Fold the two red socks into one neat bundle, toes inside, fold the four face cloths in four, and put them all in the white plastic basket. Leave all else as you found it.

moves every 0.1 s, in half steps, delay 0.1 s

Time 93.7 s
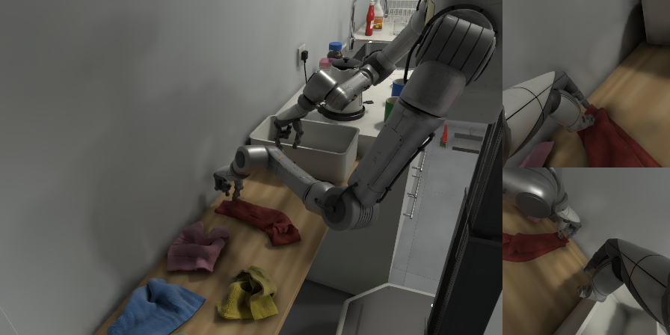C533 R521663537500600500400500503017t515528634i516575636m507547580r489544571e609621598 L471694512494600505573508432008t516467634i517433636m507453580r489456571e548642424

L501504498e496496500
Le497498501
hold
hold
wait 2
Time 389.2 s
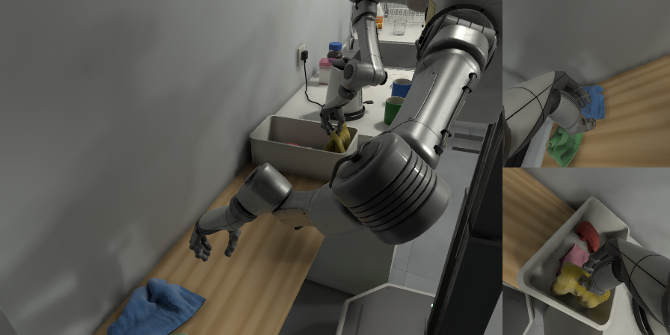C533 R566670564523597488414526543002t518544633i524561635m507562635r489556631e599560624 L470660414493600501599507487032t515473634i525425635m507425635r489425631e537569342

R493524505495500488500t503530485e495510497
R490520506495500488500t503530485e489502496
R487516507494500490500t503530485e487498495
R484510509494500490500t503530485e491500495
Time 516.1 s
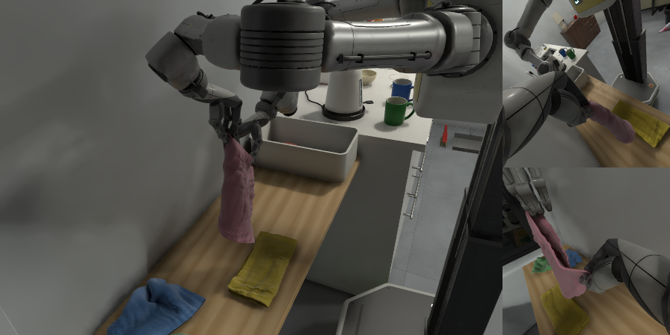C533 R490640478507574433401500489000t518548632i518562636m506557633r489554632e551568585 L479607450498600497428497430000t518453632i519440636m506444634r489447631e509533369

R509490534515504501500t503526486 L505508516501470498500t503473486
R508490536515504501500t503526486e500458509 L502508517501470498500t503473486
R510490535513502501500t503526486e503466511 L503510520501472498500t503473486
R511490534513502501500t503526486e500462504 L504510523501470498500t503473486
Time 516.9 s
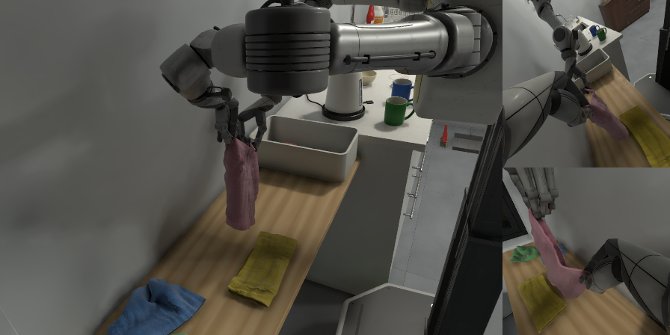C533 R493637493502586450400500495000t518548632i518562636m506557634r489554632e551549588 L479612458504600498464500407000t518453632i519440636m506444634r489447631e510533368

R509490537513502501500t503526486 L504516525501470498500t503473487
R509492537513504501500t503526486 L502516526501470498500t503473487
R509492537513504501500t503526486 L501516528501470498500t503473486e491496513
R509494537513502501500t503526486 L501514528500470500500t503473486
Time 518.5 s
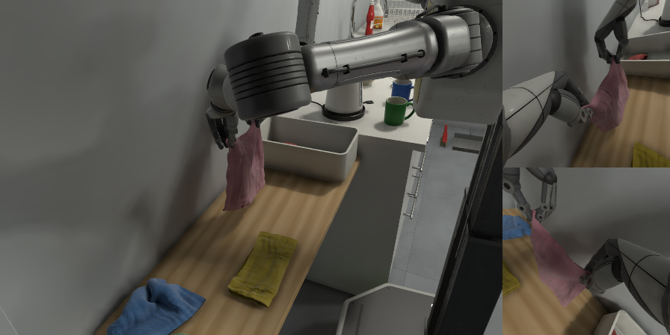C533 R495633523499598480400500503000t518548632i518562636m506557634r489554632e556527591 L478626480508600503546499411000t518453632i519439636m506444634r489447631e504544374

R501498535509502500500t503526486 L499518531502468501500t503473486
R499496536509502500500t503526486 L499516531502470501500t503473486
R501496532509502500500t503526486e507498508 L500516530502472501500t503473486
R500496530509502500500t503526486e508504511 L500516530500474500500t503473486
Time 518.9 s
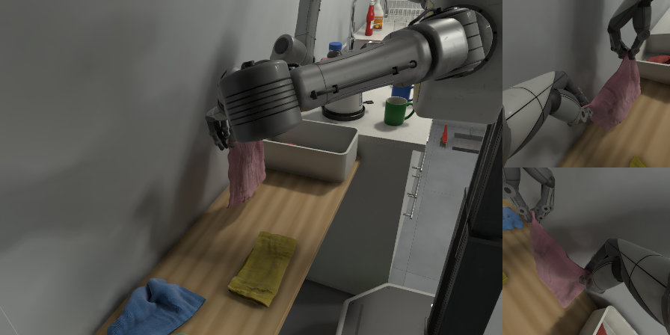C533 R495633531500599488400500505000t518548632i518562636m506557634r489554632e558526593 L477630487507600506566500425000t518453632i519439636m506444634r489447631e501556380

R500498525507502499500t503526486e505504507 L500514525500478500500t503473486
R500498521504502500500t503526486e502500501 L500508521499484502500t503473486
Rt503526486 L501504510499490502500t503473486
R503498504t503526486 Lt503473486
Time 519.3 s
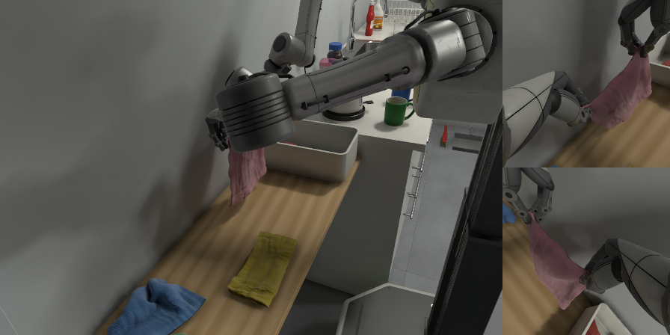C533 R494633535500600491400500506000t518548632i518562636m506557634r489554632e560526594 L476633492506600506575500434000t518453632i519439636m506444634r489447631e499561384

Rt503526486 Lt503473486
Rt503526486 Lt503473486
Rt503526486 Lt503473486
Rt503526486 Lt503473486
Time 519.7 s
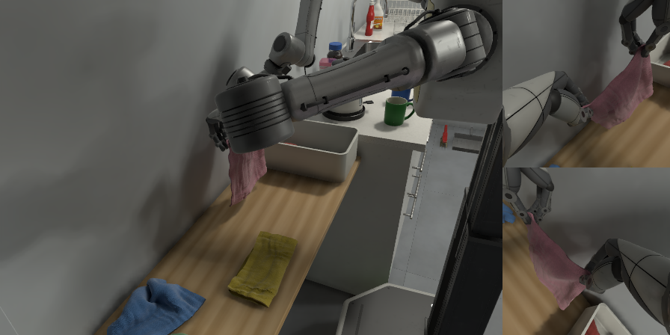C533 R494633535500600491400500506000t518548632i518562636m506557634r489554632e560526594 L476633491506600506575500434000t518453632i519439636m506444634r489447631e499562384

Rt503526486 Lt503473486
Rt503526486 Lt503473486
Rt503526486 Lt503473486
Rt503526486 Lt503473486
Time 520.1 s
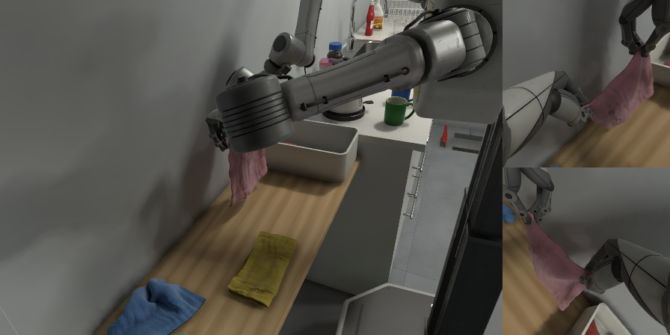C533 R494633535500600491400500506000t518548632i518562636m506557634r489554632e560526594 L476633491506600506575500434000t518453632i519439636m506444634r489447631e499561384

Rt503526486 Lt503473486
Rt503526486 Lt503473486
Rt503526486 Lt503473486
Rt503526486 L502500501t503473486
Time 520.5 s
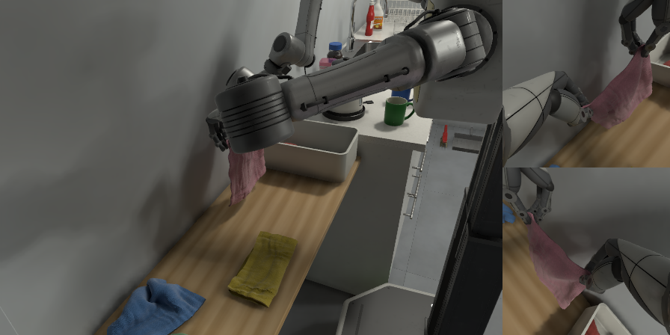C533 R494633535500600491400500506000t518548632i518562636m506557634r489554632e560526594 L476633491506600506575500434000t518453632i519439636m506444634r489447631e499561384

R504504502t503526486 L503504499t503473486
R505510503t503526486 L504510497500498500500t503473486
R506518501t503526486 L503518495t503473486
R508522502502502501500t503526486 L505522496500498500500t503473486e501516503
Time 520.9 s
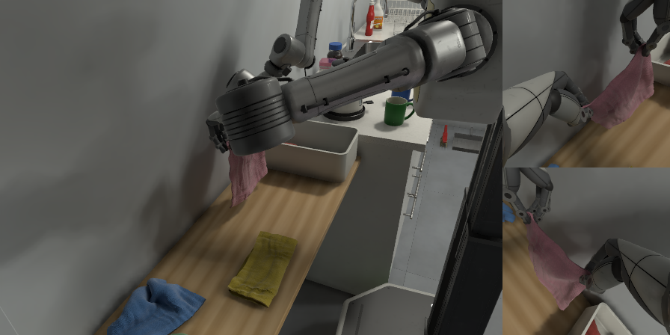C533 R495635536500600491400500506000t518548632i518562636m506557634r489554632e559528595 L476635491506600506575500434000t518453632i519439636m506444634r489447631e499563384

R511526501t503526486 L507526495500498500500t503473486e501516503
R512528500t503526486 L510528494t503473486e502518501
R514528499t503526486 L512528495t503473486
R516526495t503526486 L516526495t503473486
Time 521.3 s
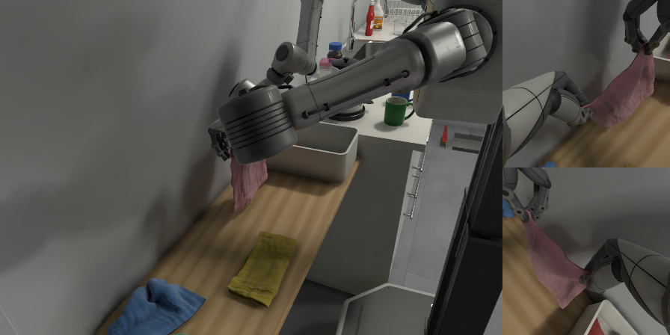C533 R496641536499600492400500507000t518548632i518562636m506557634r489554632e558533596 L477641490506600507576500435000t518453632i519439636m506444634r489447631e500567384

R520526493t503526486 L520526493t503473486
R523524492t503526486 L523524492t503473486
R525524491t503526486 L523524492t503473486
R524524493t503526486e496522500 L524524493t503473486
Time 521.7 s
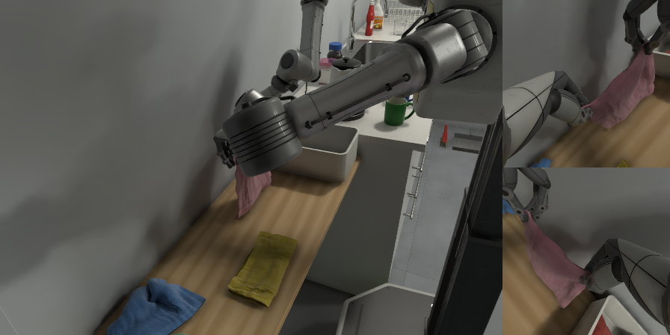C533 R500647534499600492400500507000t518548632i518562636m506557634r489554632e558539597 L481647488506600507576500435000t518453632i519439636m506444634r489447631e501572382

R524524493t503526486 L524524493t503473486
R523522492t503526486 L523522492t503473486
R524522493t503526486 L524522490t503473486
R525520491t503526486 L525520491t503473486
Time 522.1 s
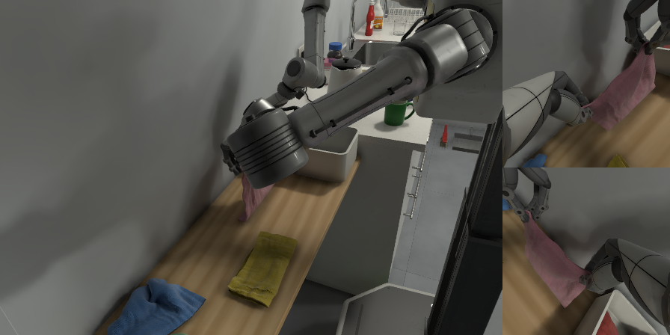C533 R505652532499600492400500507000t518548632i518562636m506557634r489554632e558544597 L486652486506600507576500435000t518453632i519439636m506444634r489447631e503576381

R525520491t503526486 L527520492t503473486
R526520489t503526486e502534508 L527518492t503473486
R527520492t503526486e511544513 L528518490t503473486
R527520492t503526486e509540509 L525520491t503473486
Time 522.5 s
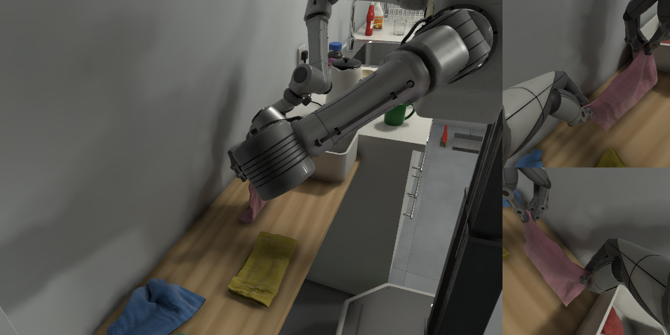C533 R510656530499600492400500507000t518548632i518562636m506557634r489554632e559551598 L491656484506600507576500435000t518453632i519439636m506444634r489447631e506580379

R527520492t503526486e504530505 L525520491t503473486e506514497
R526518489t503526486 L525520491t503473486e508514498
R526520489t503526486 L525520491t503473486e510516494
R525522491t503526486 L528520490t503473486e511520497
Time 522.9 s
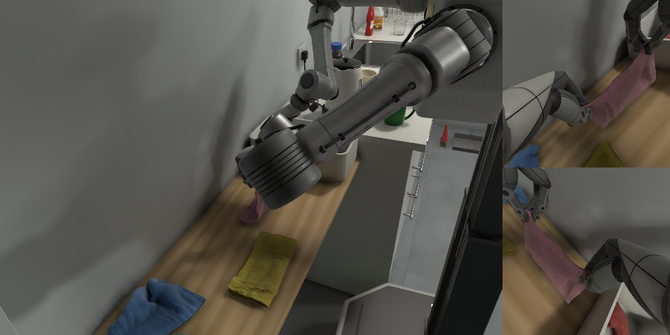C533 R515661528499600492400500507000t518548632i518562636m506557634r489554632e559557598 L495661482506600507576500435000t518453632i519439636m506444634r489447631e508584377

R525520491t503526486 L527520492t503473486e509518496
R525518491t503526486 L525520491t503473486
R525520491t503526486 L525520491t503473486
R524522493t503526486 L525520491t503473486
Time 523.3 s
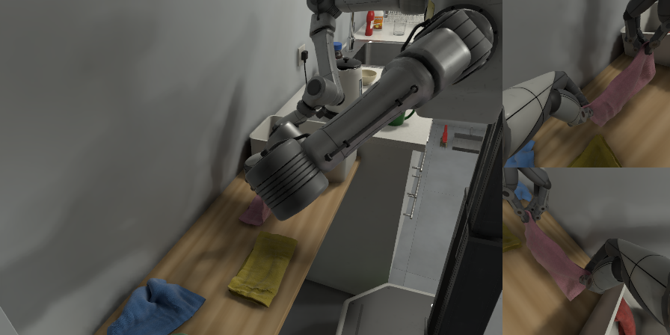C533 R519665526499600492400500507000t518548632i518562636m506557634r489554632e560561598 L500665480506600507576500435000t518453632i519439636m506444634r489447631e510587376

R525522491t503526486 L525520491t503473486
R525520491t503526486 L525520491t503473486
R523518492t503526486 L523518492t503473486
R520516493t503526486 L520516493t503473486
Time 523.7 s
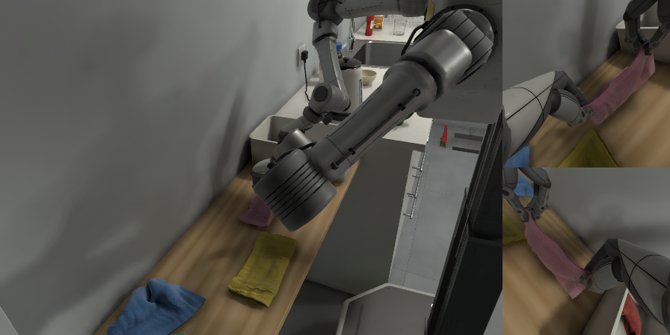C533 R524670524499600492400500507000t518548632i518562636m506557634r489554632e561569598 L505670478506600507576500435000t518453632i519439636m506444634r489447631e513592374

R516512495t503526486 L516512495t503473486
R513508498t503526486e507516504 L514508496t503473486
R507502499t503526486e508510507 L507504499t503473486
R504500500t503526486 Lt503473486
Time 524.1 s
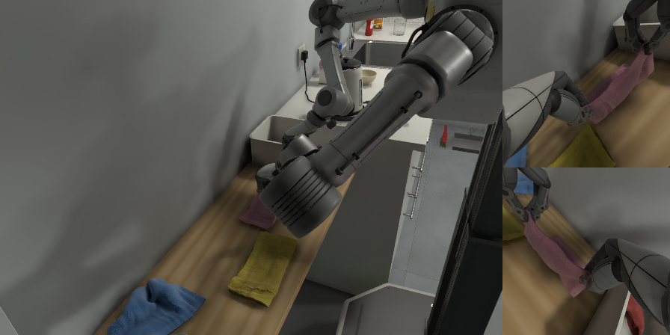C533 R526672523499600492400500507000t518548632i518562636m506557634r489554632e562572598 L507672477506600507576500435000t518453632i519439636m506444634r489447631e515594374

Rt503526486 Lt503473486
Rt503526486 L503498499t503473486
Rt503526486 Lt503473486
Rt503526486 Lt503473486
Rt503526486 Lt503473486
Rt503526486 Lt503473486
R502500501t503526486 L501500503t503473486
R499504502499502497500t503526486 L498504504t503473486
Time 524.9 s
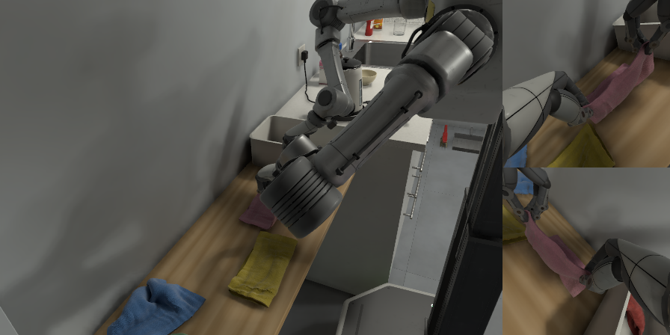C533 R526672523499600492400500507000t518548632i518562636m506557634r489554632e562573598 L507672477506600507576500435000t518453632i519439636m506444634r489447631e515594374

R498508504499504497500t503526486 L494508503498498499500t503473486
R494510506500506496500t503526486 L491510504496498498500t503473486
R493514508500506496500t503526486 L489512508497500496500t503473486
R490516506498506495500t503526486 L486514508497500496500t503473486e485496519
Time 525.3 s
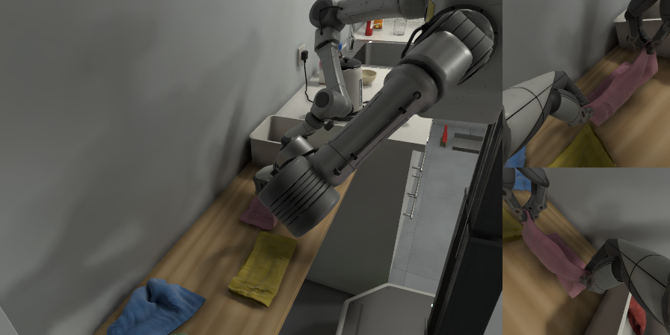C533 R525675524502600491401503510000t518548632i518562636m506558634r489554632e562573598 L505675478508600505576497435000t518453632i519439636m506444634r489447631e514594376

R492516507498506495500t503526486 L486516508496500498500t503473486
R489514508499506497500t503526486 L486516508496500498500t503473486
R491516509499506497500t503526486 L486514508496500498500t503473486
R491516509499504497500t503526486e495504493 L486514508t503473486
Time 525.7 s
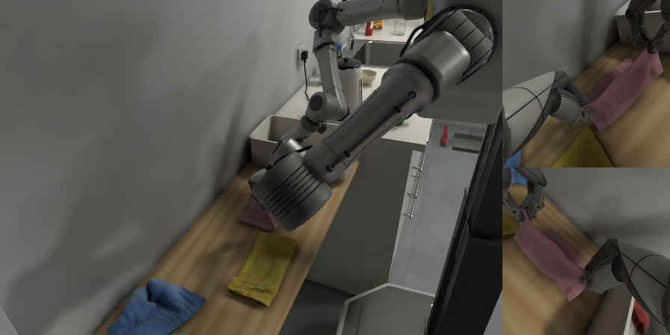C533 R522678526505599490401506514000t518548632i518562636m506558634r489554632e562575597 L502678480510599503576494435000t518453632i519439636m506444634r489447631e511595379

R491516509t503526486 L486514508498500499500t503473486
R489516508500502500500t503526486 L486516508t503473486
R491514509t503526486 L484514507t503473486
R490514510t503526486 L484514507t503473486
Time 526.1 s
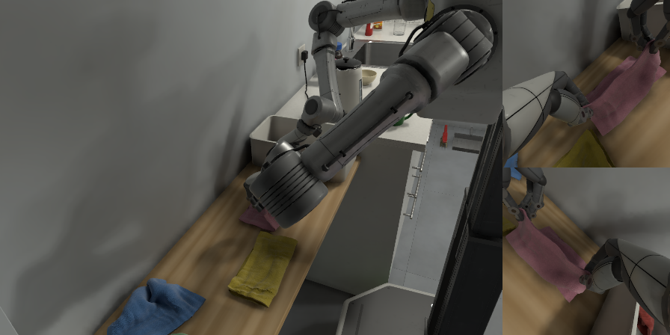C533 R520682527506599490402507516000t518548632i518562636m506558634r489554632e561576596 L498682482510599502576493435000t518453632i519439636m506444634r489447631e510596382

R490514510t503526486 L485512510t503473486
R490514510t503526486 L485514510t503473486
R488512509t503526486 L485512510t503473486
R488512509t503526486 L484512509t503473486
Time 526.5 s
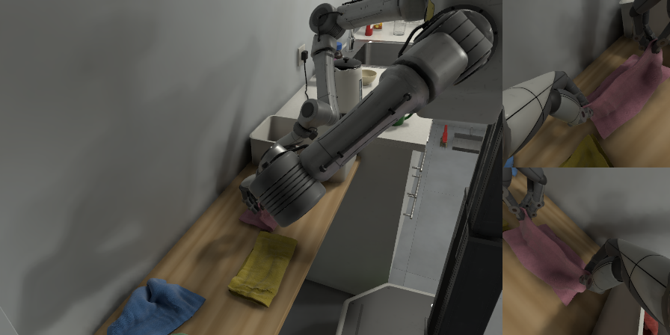C533 R518685529506599490402507516000t518548632i518562636m506558634r489554632e562578596 L495685483510599502576493435000t518453632i519439636m506444634r489447631e510597384

R488514509t503526486e495504493 L484512509t503473486
R490514510t503526486 L484514509t503473486
R489514508t503526486 L485514510t503473486e494504519
R489514508t503526486 L486514508t503473486e494502519
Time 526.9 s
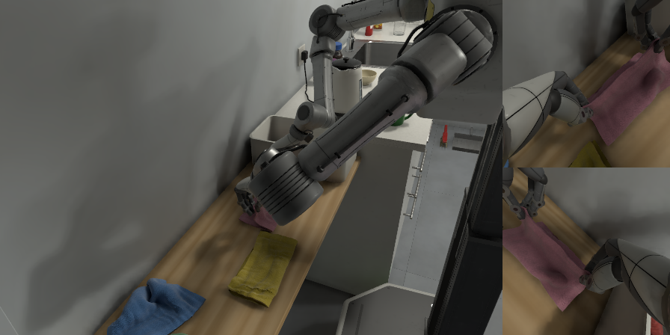C533 R514688531506599490402507516000t518548632i518562636m506558634r489554632e562579595 L491688486510599502576493435000t518453632i519439636m506444634r489447631e509599388

R489516508t503526486 L486514508t503473486
R489516508t503526486 L489516508t503473486
R489516508t503526486 L487516507t503473486
R489516508t503526486 L487516507t503473486
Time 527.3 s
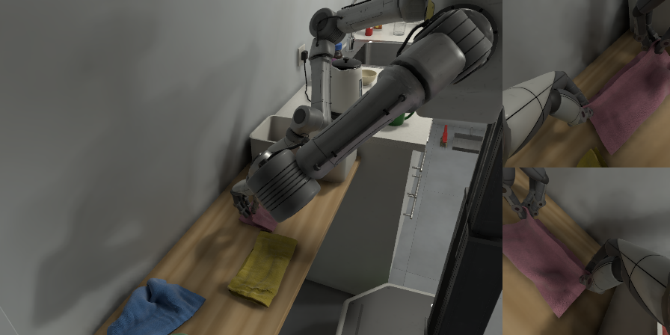C533 R511692533506599490402507516000t518548632i518562636m506558634r489554632e562582594 L488692487510599502576493435000t518453632i519439636m506444634r489447631e509600391

R489516508t503526486 L487516507t503473486
R492514507t503526486 L490514506t503473486
R494510503t503526486 L491512504t503473486
R495508504t503526486 L495508504t503473486
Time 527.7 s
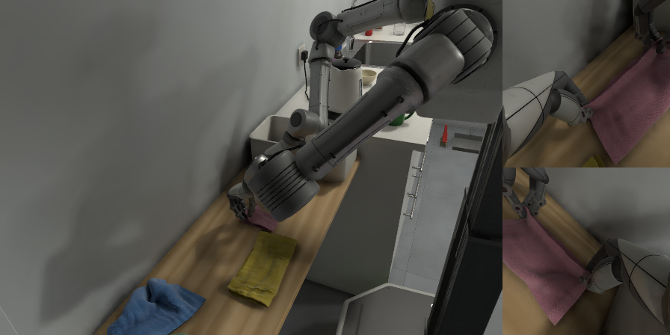C533 R509696534506599490402507516000t518548632i518562636m506558634r489554632e562584593 L485696489510599502576493435000t518453632i519439636m506444634r489447631e509602393

Rt503526486 L496504503t503473486
R500500500t503526486 Lt503473486
Rt503526486 Lt503473486
Rt503526486 Lt503473486
Rt503526486 Lt503473486
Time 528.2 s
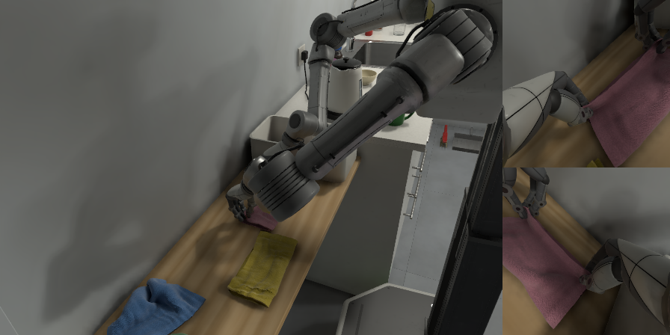C533 R509696534506599490402507516000t518548632i518562636m506558634r489554632e562585593 L484696489510599502576493435000t518453632i519439636m506444634r489447631e509603394

Rt502522489i503481492m500495497r500502500 Lt502478489i503519492m500505497r500498500
Rt500505497i504490496m501503500r500509500 Lt500494496i504508496m500497499r499491500
Rt497488501i505503499m501509501r500515501 Lt498511501i504495499m500488501r500485500
Rt497482502i503507499m501512501r500510500 Lt497517502i501490499m500487501r500488500
Rt497481503i503509500m500512502r500509500 Lt497519503i501489500m500488502r500491500
